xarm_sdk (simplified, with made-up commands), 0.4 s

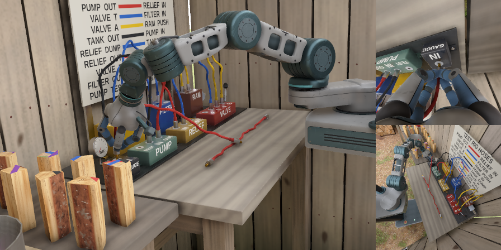R 541 534 106, 53 -13 -84, 70 63 35, 6, tips 0 -8 159, 9 0 160, 0 17 156, -17 0 156. Base. Camera -335 1281 445, 62 -74 -26, -78 -63 -7
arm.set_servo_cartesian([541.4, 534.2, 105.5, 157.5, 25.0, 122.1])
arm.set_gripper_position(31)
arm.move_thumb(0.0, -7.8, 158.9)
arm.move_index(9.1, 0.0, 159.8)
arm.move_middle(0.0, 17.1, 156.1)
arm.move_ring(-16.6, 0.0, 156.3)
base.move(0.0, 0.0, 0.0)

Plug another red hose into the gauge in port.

arm.set_servo_cartesian([548.5, 532.7, 97.0, 157.6, 25.1, 122.0])
arm.set_gripper_position(0)
arm.move_thumb(0.0, 15.2, 144.9)
arm.move_index(-23.9, 0.0, 136.8)
arm.move_middle(0.0, -7.9, 141.1)
arm.move_ring(8.4, 0.0, 141.3)
